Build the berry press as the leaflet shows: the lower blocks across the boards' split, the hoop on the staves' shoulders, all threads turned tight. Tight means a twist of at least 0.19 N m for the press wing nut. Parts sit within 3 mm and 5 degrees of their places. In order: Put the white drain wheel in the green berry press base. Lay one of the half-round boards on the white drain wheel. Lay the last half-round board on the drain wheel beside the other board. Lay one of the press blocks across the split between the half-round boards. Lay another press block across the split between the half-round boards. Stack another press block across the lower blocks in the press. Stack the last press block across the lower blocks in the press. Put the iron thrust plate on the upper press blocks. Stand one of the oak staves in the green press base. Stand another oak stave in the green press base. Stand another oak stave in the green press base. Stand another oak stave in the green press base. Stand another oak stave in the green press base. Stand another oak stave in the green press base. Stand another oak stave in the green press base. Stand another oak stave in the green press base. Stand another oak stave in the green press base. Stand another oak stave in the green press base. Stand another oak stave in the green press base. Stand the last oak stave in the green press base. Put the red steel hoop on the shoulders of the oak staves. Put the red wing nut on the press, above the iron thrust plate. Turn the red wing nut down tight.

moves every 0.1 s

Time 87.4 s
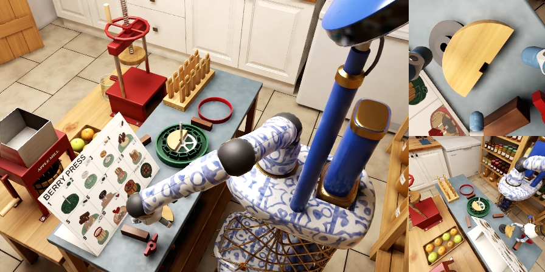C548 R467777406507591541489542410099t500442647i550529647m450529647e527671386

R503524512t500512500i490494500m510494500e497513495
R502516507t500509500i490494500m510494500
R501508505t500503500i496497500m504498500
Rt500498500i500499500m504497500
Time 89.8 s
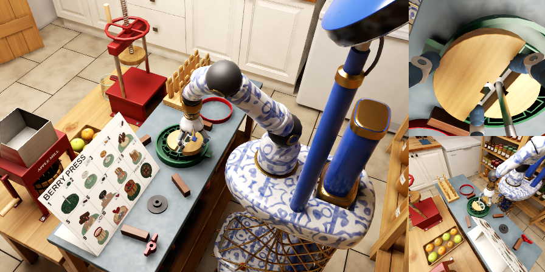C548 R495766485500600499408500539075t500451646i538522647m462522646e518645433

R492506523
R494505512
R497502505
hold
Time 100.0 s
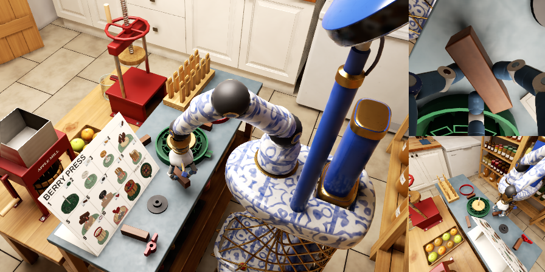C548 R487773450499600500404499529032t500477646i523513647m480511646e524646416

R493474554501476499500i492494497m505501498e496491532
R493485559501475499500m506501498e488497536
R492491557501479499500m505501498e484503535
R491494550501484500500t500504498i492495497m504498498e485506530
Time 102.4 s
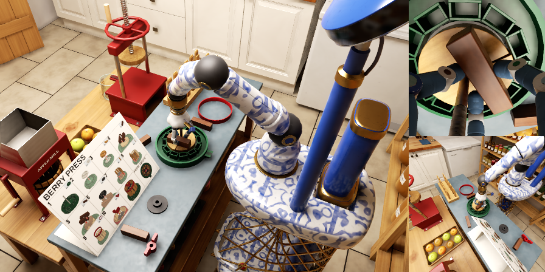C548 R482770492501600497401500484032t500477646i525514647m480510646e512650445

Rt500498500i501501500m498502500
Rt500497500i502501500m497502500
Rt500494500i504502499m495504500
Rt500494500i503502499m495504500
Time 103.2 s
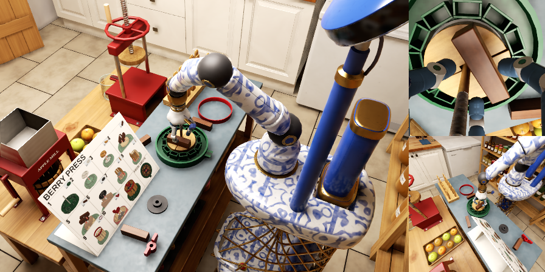C548 R483764492501600497402500482052t500466646i530517647m471516647e514647444

R512477509501488500500i503502500e516486501
R520491519501480500500e513489513
R529507529501471500500e507495527
R531517538501465500500e502501538
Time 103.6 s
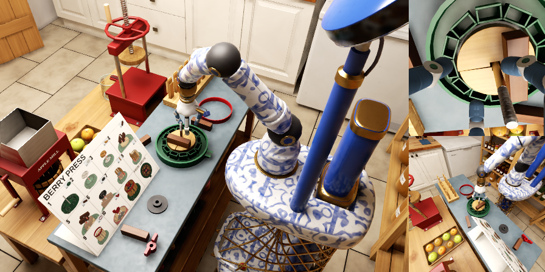C548 R493763502500600499414499448057t500464646i532518647m468518647e520642450

R528521545501462500500
R524521547501463499500
R519517543501469499500
R514514534501477500500
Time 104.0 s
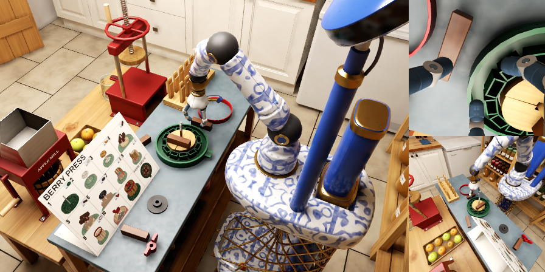C548 R502771522500600499450500413057t500464646i532518647m468518647e520646470

R511512523501488500500
R508509514501496500500e498507512
Re498504504
hold
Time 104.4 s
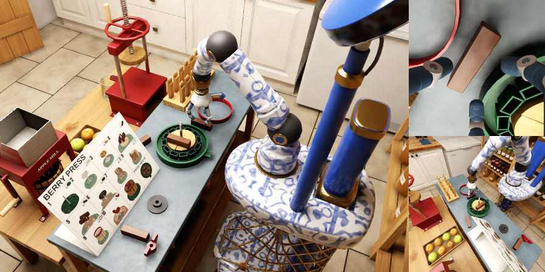C548 R504774527500600500457500410057t500464646i532518647m468518647e520649477

R500500499500500500500
R500500500
R500505500t500504501i495497500m505498500
R499516501t500510501i491495500m510495500
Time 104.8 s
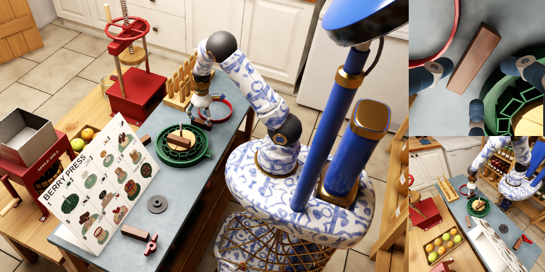C548 R504776527500600500457500410053t500465647i530517647m470517647e520650477

R499523501501501500500t500511500i489494500m511494500
R500521501t500502499i498499499m502499499
R500514500t500506498i493496498m507496498
R500506500t500501500i497498500m503498500
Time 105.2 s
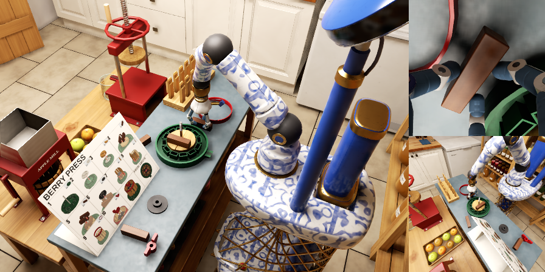C548 R504784527500600501456501410036t500473646i522513646m478513646e517655481

Rt500503499i496498499m504498499
Rt500505499i495496498m505496498
hold
Ri495496498m505496498
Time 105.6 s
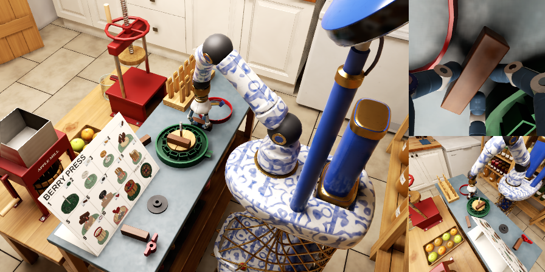C548 R504784527500600501456501410031t500474646i519512645m481512645e517655481

Rt500505498
R499492499
R497476496e504486484
R490463488499499500500e506479473
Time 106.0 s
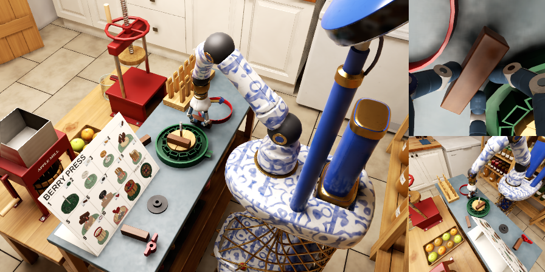C548 R503777526500600501456501410030t500473646i517512645m483512645e518652478

R479459475499497500500e506477465
R471465465499497500500e505480462
R469477462500497500500e502488466
R474489466500497500500e499494474
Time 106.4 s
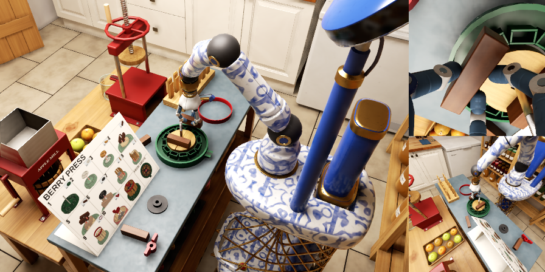C548 R491765511500600501460501408030t500473646i517512645m483512645e520644463

R482499474
R490503483
R496502493
hold
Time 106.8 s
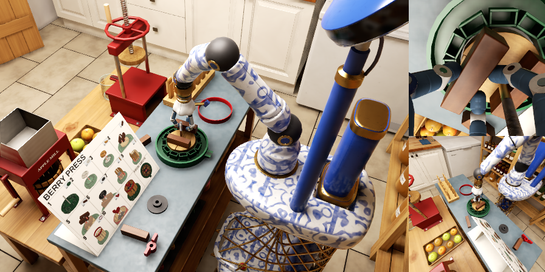C548 R488765504500600500461500408030t500473646i517512645m483512645e519643458

hold
hold
R497503493500499500500
R495507487
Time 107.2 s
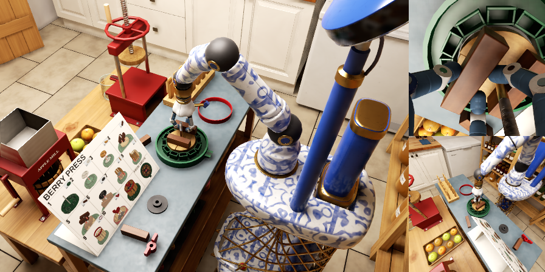C548 R487766503500600500462500408030t500473646i517512645m483512645e519644458

R496508488
R497508492
R498508496
R499506499
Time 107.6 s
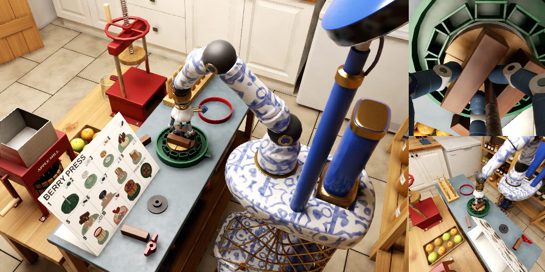C548 R486770499500600500462500408030t500473646i517512645m483512645e517645457

R500503500
hold
R500500500
hold
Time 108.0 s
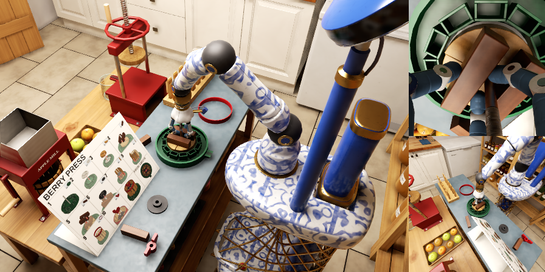C548 R486771499500600500462500408029t500474646i517512645m483512645e517645457

Ri498497499m502497499
Rt500503499i501499500m499499500
R500499500t500499500i506501501m494501501
R500498500t500496500i509503501m491503501
Rt500496500i509503501m491503501
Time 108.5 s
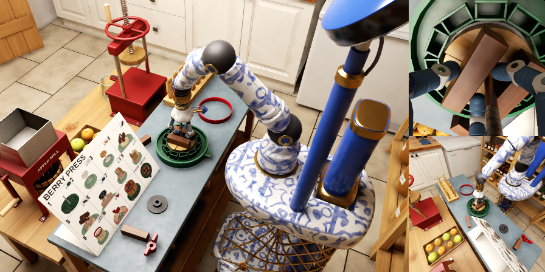C548 R486770499500600500462500408039t500471646i523514646m477514646e517645457

R500499500t500496500i506503501
Rt500499500
Ri501501500
hold
R500497500t500497500i503502500m497502500
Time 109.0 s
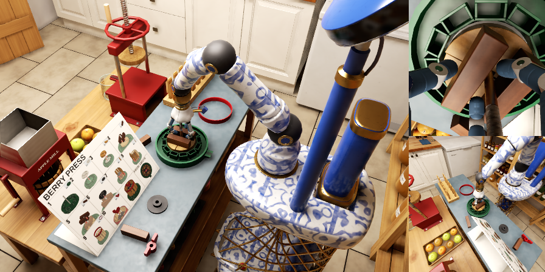C548 R486770499500600500462500408046t500469646i527516646m473515646e517645457

R499485499t500494500i505503500m495503500
R496472495500499500500
R483471485500497500500e509491481
R468478477500495500500e500499479
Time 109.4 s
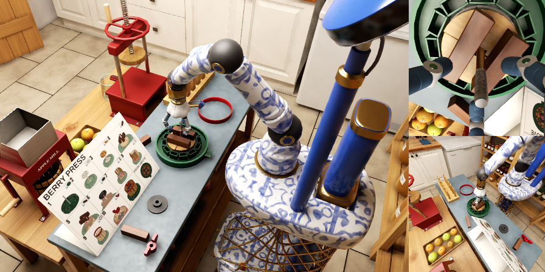C548 R481759495500600500465500406057t500463646i532518647m468518646e521641452

R454492481500494500500e485511487
R446504492500494500500e473523497
R443515505500494500500e466534507
R444521515500494500500e464542515
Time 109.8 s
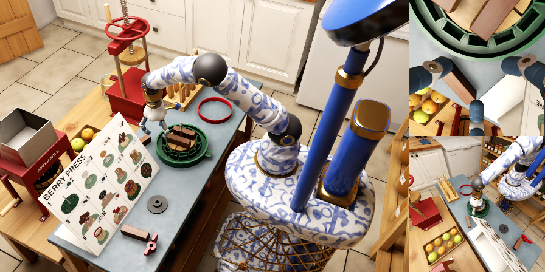C548 R457762493501600501473501404058t500463646i532519647m468518646e511651450

R449524518500496501500e468544518
R454525516500498502500e473544518
R465523509
R476520503500499501500
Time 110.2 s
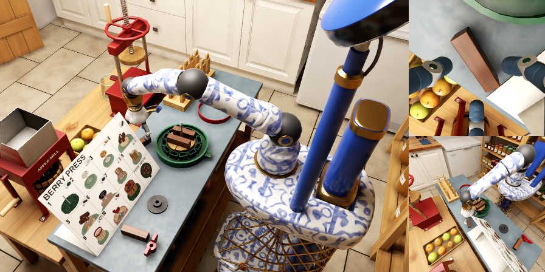C548 R439772498501600500476500403058t500463646i532519647m468518646e499669456

R488512500
hold
R500500501
R500500501
